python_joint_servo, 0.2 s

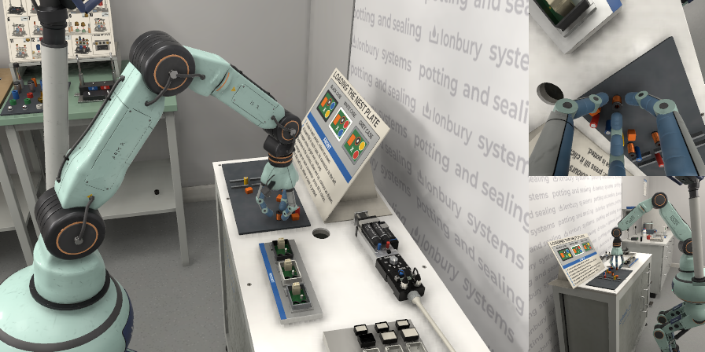R joints -20 21 102 -4 48 -93, 439 161 36, -1 0 -100, -43 90 0, 29, tips 0 -23 147, 19 11 147, -19 11 146. Torso joints 200. Base. Camera 185 -920 845, 17 83 -53, 98 -20 0
arm.servo_j([-0.342, 0.372, 1.777, -0.078, 0.832, -1.630])
arm.gripper.move(0.029)
arm.move_thumb(0.000, -0.023, 0.147)
arm.move_index(0.019, 0.011, 0.147)
arm.move_middle(-0.019, 0.011, 0.146)
torso.move(0.200)
base.move(0.000, 0.000, 0.000)

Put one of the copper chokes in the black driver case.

arm.servo_j([-0.342, 0.375, 1.779, -0.079, 0.825, -1.629])
arm.move_index(0.020, 0.011, 0.147)
arm.move_middle(-0.020, 0.011, 0.146)
